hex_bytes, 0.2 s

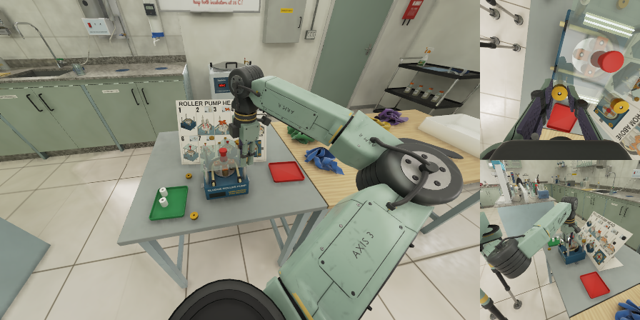R 16 355 429, 0 100 0, -42 0 91, 25. Base. Camera 1311, 0 65 76, 100 0 0

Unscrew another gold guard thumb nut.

8057FC7FF8047F9240D8A800800800
